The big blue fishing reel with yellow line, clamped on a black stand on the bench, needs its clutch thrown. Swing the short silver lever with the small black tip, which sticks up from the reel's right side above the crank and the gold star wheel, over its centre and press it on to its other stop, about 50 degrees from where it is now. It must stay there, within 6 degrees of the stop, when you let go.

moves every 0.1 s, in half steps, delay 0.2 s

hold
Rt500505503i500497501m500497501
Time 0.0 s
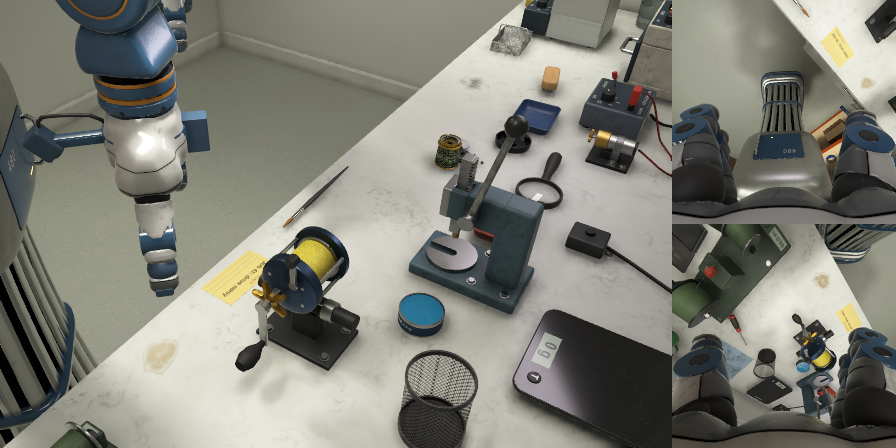C539 R462594361500600500478500598115t500428616i515570617m485570617e394505374 L446589467500600500522500402115t500572616i515429617m485429617e382500495

Rt500527508i499485506m500485506
Rt500552506i498469508m500469508
Rt500570492i497460506m500460506
Rt500559485
hold
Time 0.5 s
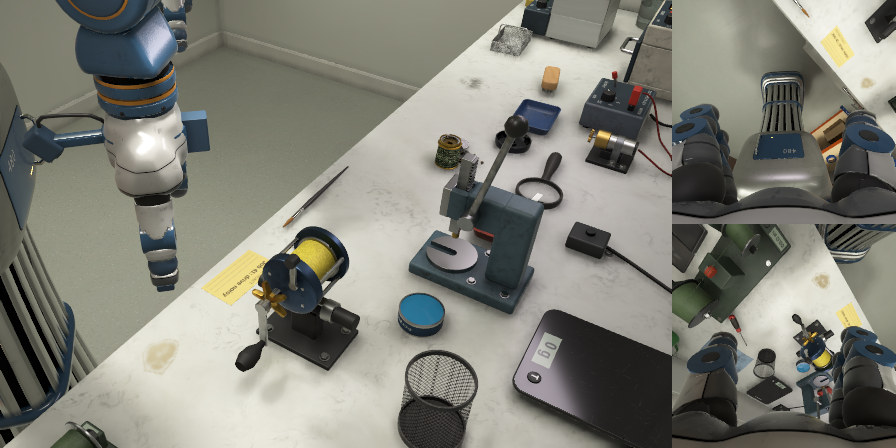C539 R462594361500600500478500598087t500450623i515560622m485560622e394505374 L446589467500600500522500402115t500572616i515429617m485429617e382500495

hold
Rt500508494i500492498m500494499
Rt500501499i501491494m500493494
Rt500496503i502496484m500496484
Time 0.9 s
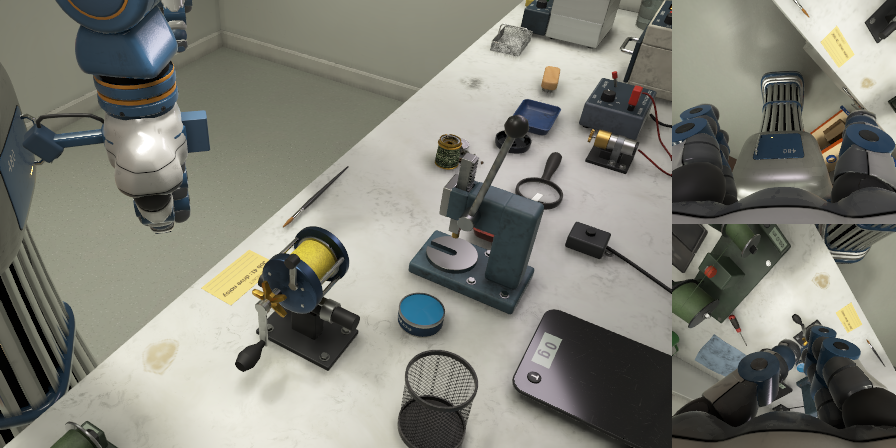C539 R462594361500600500478500598001t500505610i512529625m485529625e394505374 L446589467500600500522500402115t500572616i515429617m485429617e382500495

Rt500493505i503501475m500502474
Rt500493505i502508476m500505477
Rm500507486
Rt500496502m500505493
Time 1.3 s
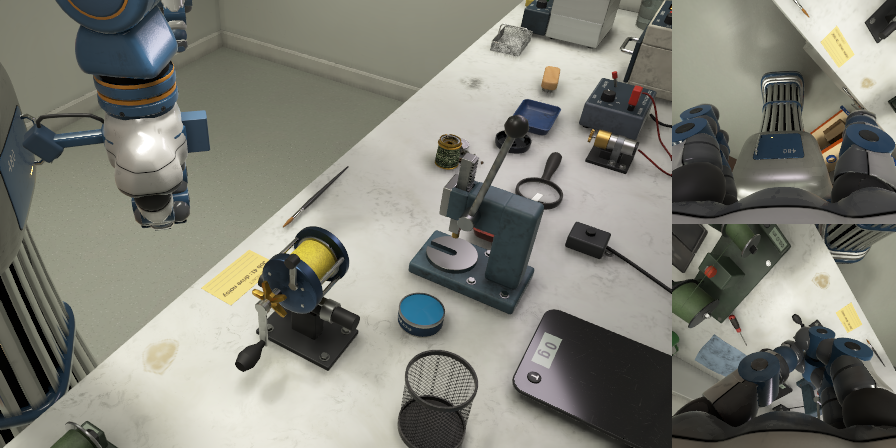C539 R462594361500600500478500598000t500504611i515520607m485521606e394505374 L446589467500600500522500402115t500572616i515429617m485429617e382500495

hold
Rm500502498
R503500503500504500500
R507502510500512500500t500501500
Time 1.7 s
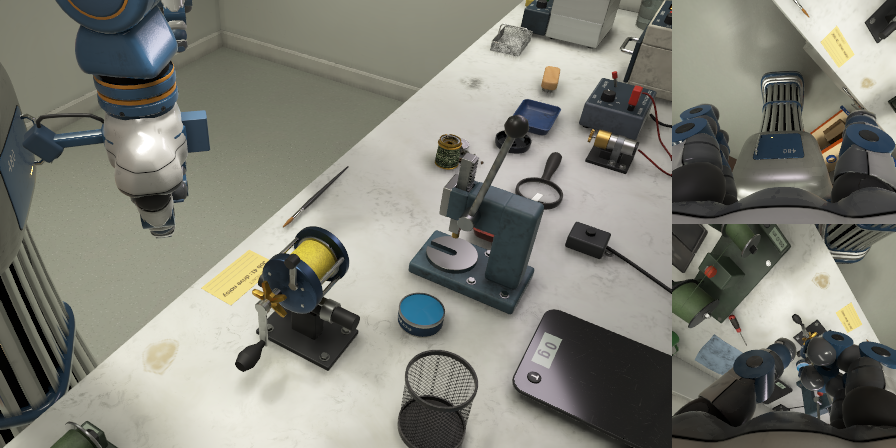C539 R462594361500600500478500598005t500500614i515527595m485527596e394505374 L446589467500600500522500402115t500572616i515429617m485429617e382500495

R518506524500522500500
R529510537500530500500
R540516552500532500500t500499500
R547520563500534500500t500499500
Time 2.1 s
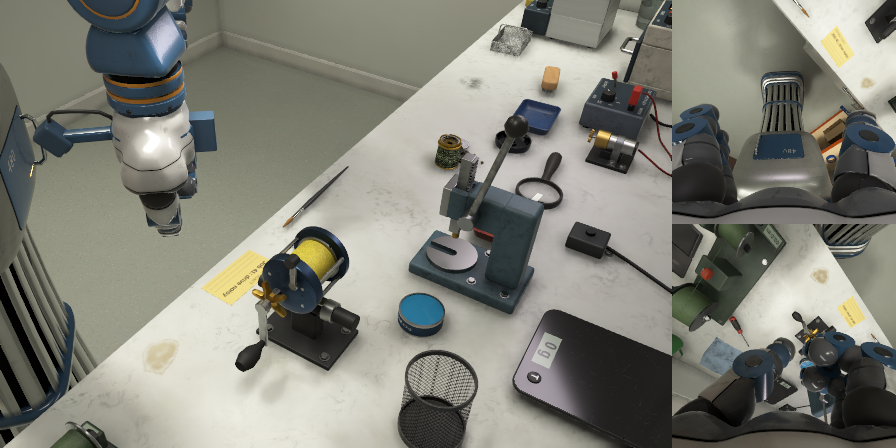C539 R465595365500600500490500599005t500500614i515528595m485527595e397507376 L446589467500600500522500402115t500572616i515429617m485429617e382501495

R550522564500534500500
R547524561500534500500t500500501
R540522554500536500500
R533520544499536498500
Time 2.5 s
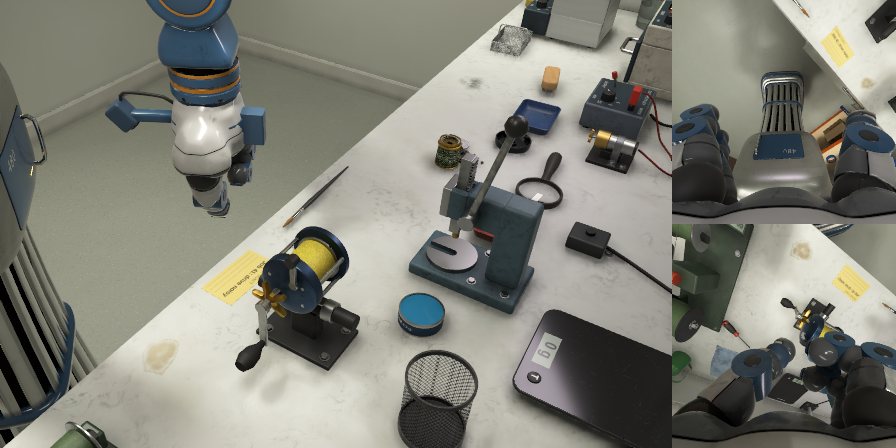C539 R475600378500600500515500599006t500499614i515528595m485528595e407512382 L446589467500600500522500402115t500572616i515429617m485429617e382501495

R528518535499534498500
R521516527500534500500
R514512519500530500500
R508508512499522498500
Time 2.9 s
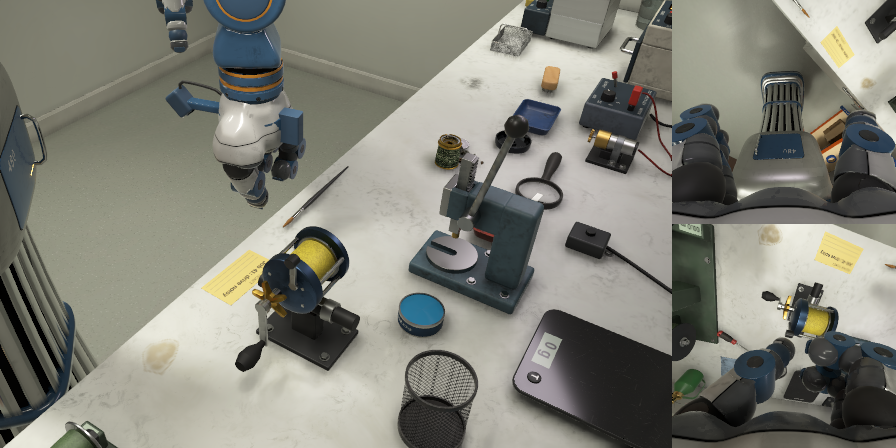C539 R481604386500600500538500592006t500499614i515528595m485528595e412515386 L446589467500600500522500402115t500572616i515429617m485429617e382501495

R504504507501512497500
hold
R497498499500500500500
hold
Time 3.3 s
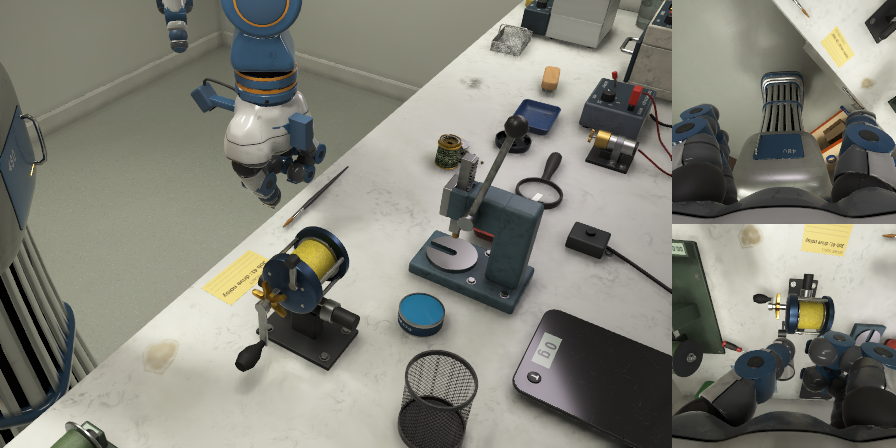C539 R484606389500600500553500585006t500499614i515528595m485528595e415517389 L446589467500600500522500402115t500572616i515429617m485429617e382501495

hold
L498498501
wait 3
R496508501
R495520504
